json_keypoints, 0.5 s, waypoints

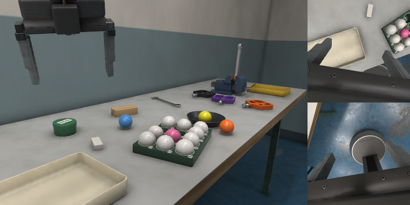R 455 38 229, 0 0 -100, 0 -100 0, 110. L 403 609 206, 32 0 -95, 25 -96 9, 110. Camera -5 511 258, 96 -9 -25, -9 -100 3
{"right": {"points": [454.9, 38.5, 349.3, 454.9, 103.5, 229.3, 454.9, -26.5, 229.3]}, "left": {"points": [365.3, 609.4, 319.7, 419.9, 546.5, 211.5, 387.1, 671.8, 200.3]}}

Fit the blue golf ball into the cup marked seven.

{"right": {"points": [455.6, 38.3, 349.1, 455.5, 103.3, 229.1, 455.5, -26.7, 229.1]}, "left": {"points": [435.5, 599.4, 234.5, 511.9, 544.0, 135.9, 469.5, 665.9, 120.2]}}
